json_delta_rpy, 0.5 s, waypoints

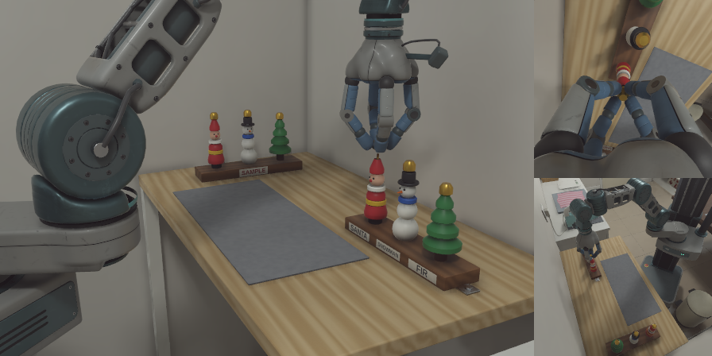R 556 -369 166, 0 0 -100, -41 91 0, 14, tips 0 -16 157, 16 0 158, 0 17 158, -17 0 157. Camera -289 -586 370, 85 43 -30, 44 -90 -2

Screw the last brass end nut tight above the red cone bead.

{"arm": {"position": {"x": -0.3, "y": 1.0, "z": -10.4}, "rotation": {"roll": 0.0, "pitch": 0.0, "yaw": -0.1}, "grip": 0.00, "thumb": {"thumb_x": 0.0, "thumb_y": 5.3, "thumb_z": -2.2}, "index": {"index_x": -7.8, "index_y": 0.0, "index_z": -3.4}, "middle": {"middle_x": 0.0, "middle_y": -7.9, "middle_z": -3.4}, "ring": {"ring_x": 6.1, "ring_y": 0.0, "ring_z": -2.8}}}
